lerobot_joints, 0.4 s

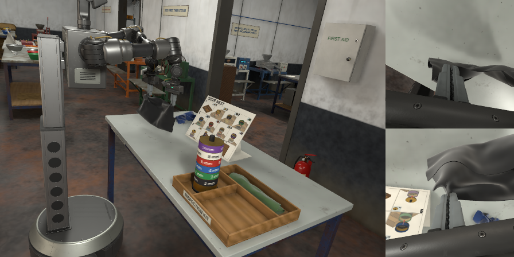R joints 98 -2 -112 72 -71 14 -43, 572 -25 203, 1 0 -100, -47 88 0, 2. L joints 104 22 -112 112 -70 6 27, 476 158 223, 0 0 -100, 47 -88 0, 3. Torso joints 824. Base. Camera -119 -1567 654, 46 82 -34, 89 -45 12
{"right_j1.pos": 98.3, "right_j2.pos": -1.8, "right_j3.pos": -112.3, "right_j4.pos": 71.8, "right_j5.pos": -70.6, "right_j6.pos": 14.4, "right_j7.pos": -43.2, "right_grip.pos": 2, "left_j1.pos": 104.0, "left_j2.pos": 21.8, "left_j3.pos": -112.2, "left_j4.pos": 112.2, "left_j5.pos": -69.7, "left_j6.pos": 5.7, "left_j7.pos": 26.7, "left_grip.pos": 2, "t1.pos": 824.1, "forward.pos": 0.0, "left.pos": 0.0, "turn_left.pos": 0.0}

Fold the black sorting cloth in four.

{"right_j1.pos": 106.2, "right_j2.pos": -3.1, "right_j3.pos": -114.2, "right_j4.pos": 71.5, "right_j5.pos": -70.9, "right_j6.pos": 22.9, "right_j7.pos": -43.4, "right_grip.pos": 0, "left_j1.pos": 112.3, "left_j2.pos": 21.8, "left_j3.pos": -113.3, "left_j4.pos": 112.2, "left_j5.pos": -68.9, "left_j6.pos": 14.1, "left_j7.pos": 27.0, "left_grip.pos": 0, "t1.pos": 824.5, "forward.pos": 0.0, "left.pos": 0.0, "turn_left.pos": 0.0}
